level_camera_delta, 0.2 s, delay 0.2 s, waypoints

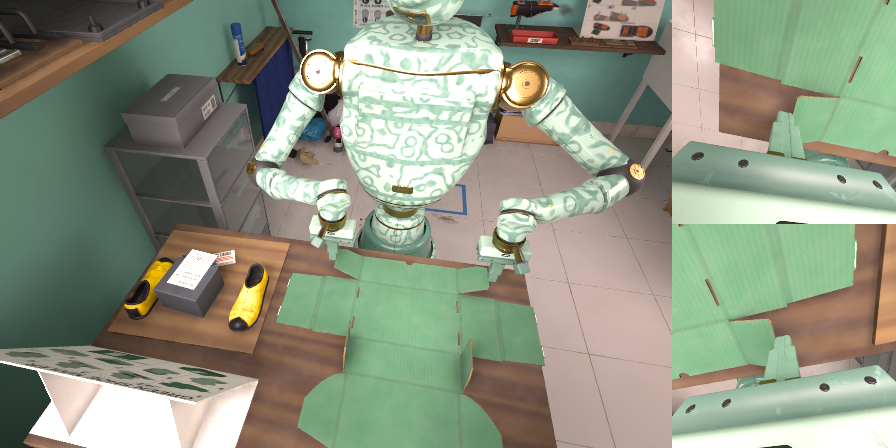R -18 788 685, -1 100 0, -98 -1 19, 0. L 390 788 608, 1 100 -1, -98 1 18, 0. Base. Camera 838, -1 70 71, 100 1 0

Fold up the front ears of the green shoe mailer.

R490498503498500486501 L511498499503500514501 B500500500
